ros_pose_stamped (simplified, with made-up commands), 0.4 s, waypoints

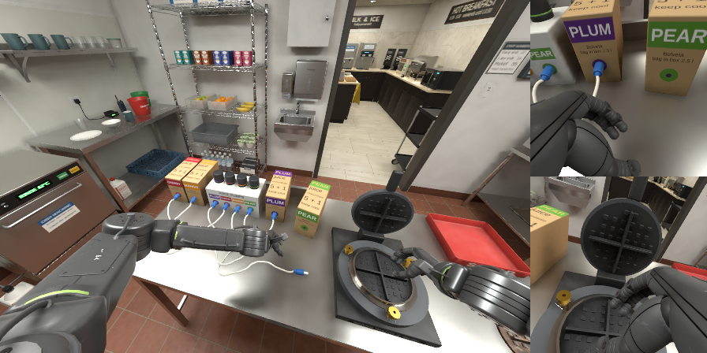R 450 -263 203, 13 37 -92, 94 -34 0, 32, tips 13 17 104, 19 62 106, 5 62 105, -8 34 55, -17 33 50. L 493 58 85, 3 -52 -86, -90 -38 20, 33, tips 13 -17 105, 20 -62 105, 5 -62 105, -8 -34 55, -18 -33 50. Base. Camera 138 21 682, 77 20 -60, 25 -97 0
right_pose: {position: {x: 0.4500, y: -0.2627, z: 0.2030}, orientation: {x: -0.801, y: -0.564, z: -0.163, w: 0.114}}
right_gripper: {position: 0.0323}
right_thumb: {thumb_x: 0.0128, thumb_y: 0.0168, thumb_z: 0.1043}
right_index: {index_x: 0.0195, index_y: 0.0617, index_z: 0.1055}
right_middle: {middle_x: 0.0049, middle_y: 0.0617, middle_z: 0.1050}
right_ring: {ring_x: -0.0080, ring_y: 0.0342, ring_z: 0.0552}
right_little: {little_x: -0.0175, little_y: 0.0330, little_z: 0.0501}
left_pose: {position: {x: 0.4926, y: 0.0580, z: 0.0851}, orientation: {x: 0.816, y: -0.511, z: 0.154, w: 0.220}}
left_gripper: {position: 0.0326}
left_thumb: {thumb_x: 0.0127, thumb_y: -0.0167, thumb_z: 0.1049}
left_index: {index_x: 0.0198, index_y: -0.0620, index_z: 0.1055}
left_middle: {middle_x: 0.0052, middle_y: -0.0619, middle_z: 0.1049}
left_ring: {ring_x: -0.0084, ring_y: -0.0339, ring_z: 0.0555}
left_little: {little_x: -0.0184, little_y: -0.0326, little_z: 0.0502}
base: {forward: 0.0000, left: 0.0000, turn_left: 0.000}

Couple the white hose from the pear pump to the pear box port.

right_thumb: {thumb_x: 0.0121, thumb_y: 0.0161, thumb_z: 0.1039}
right_ring: {ring_x: -0.0081, ring_y: 0.0344, ring_z: 0.0553}
right_little: {little_x: -0.0173, little_y: 0.0330, little_z: 0.0503}
left_pose: {position: {x: 0.4541, y: 0.0303, z: 0.0764}, orientation: {x: 0.726, y: -0.658, z: 0.148, w: 0.136}}
left_gripper: {position: 0.0329}
left_thumb: {thumb_x: 0.0126, thumb_y: -0.0168, thumb_z: 0.1049}
left_index: {index_x: 0.0202, index_y: -0.0624, index_z: 0.1047}
left_middle: {middle_x: 0.0052, middle_y: -0.0618, middle_z: 0.1049}
left_ring: {ring_x: -0.0084, ring_y: -0.0340, ring_z: 0.0555}
left_little: {little_x: -0.0182, little_y: -0.0325, little_z: 0.0502}
base: {forward: 0.0001, left: 0.0000, turn_left: 0.000}
